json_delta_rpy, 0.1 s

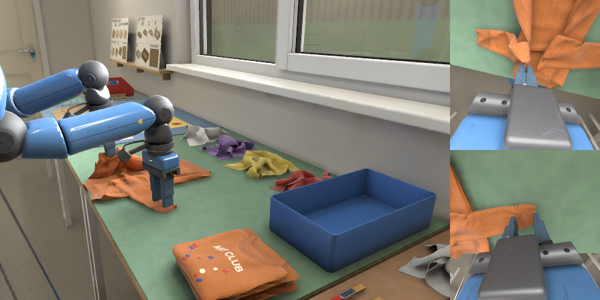R 448 -192 807, 0 0 -100, 17 -98 0, 35. L 391 41 879, 14 13 -98, 0 -99 -13, 4. Base. Camera 140 -965 1209, 51 80 -32, 84 -54 0

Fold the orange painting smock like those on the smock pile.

{"left": {"position": {"x": 0.9, "y": -4.8, "z": -2.8}, "rotation": {"roll": 0.6, "pitch": 0.0, "yaw": 0.1}, "grip": 0.02}}
